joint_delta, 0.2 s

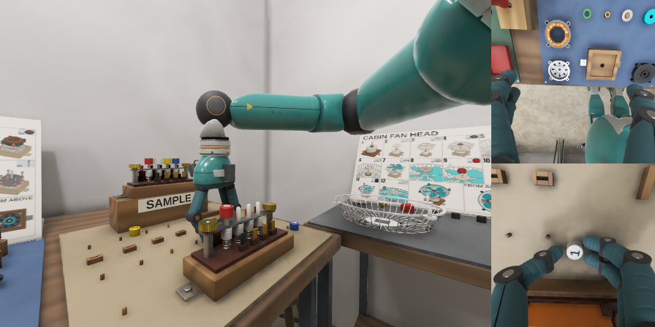R joints 81 82 -52 118 -91 89 -40, 451 -279 18, 1 0 -100, 11 -99 0, 24, tips 0 -21 145, 12 20 147, -12 20 146. L joints 142 90 -84 108 -60 106 -39, 423 285 272, 0 0 -100, 0 -100 0, 126, tips 0 75 145, 12 -74 147, -12 -74 147. Torso joints 390. Base. Head -46 1. Camera 159 -65 159, 70 -72 -2, -72 -70 0

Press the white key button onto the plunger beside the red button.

R500500500500500500500492t500505500i500495500m500496500 B500500500 E501501
